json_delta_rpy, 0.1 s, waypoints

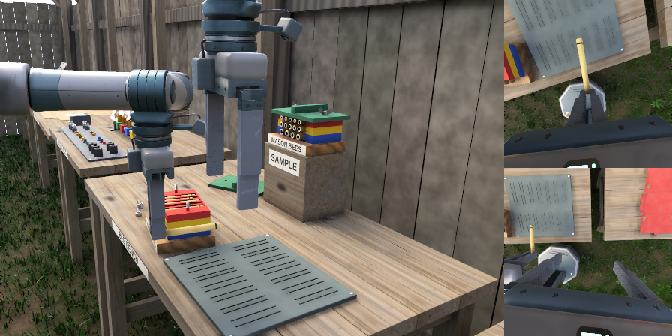R 481 -367 320, 0 1 -100, 0 -100 -1, 128. L 416 -129 157, 0 1 -100, 1 -100 -1, 12. Base. Camera 314 -888 495, 34 90 -28, 94 -35 2

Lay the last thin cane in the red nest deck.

{"right": {"position": {"x": 0.7, "y": 5.2, "z": 1.3}, "rotation": {"roll": -0.4, "pitch": 0.0, "yaw": 0.0}}, "left": {"position": {"x": 0.7, "y": 5.1, "z": 0.3}, "rotation": {"roll": -0.5, "pitch": -0.1, "yaw": 0.4}, "grip": 0.06}, "base": {"forward": 6.8, "left": 85.6, "turn_left": 0.0}}
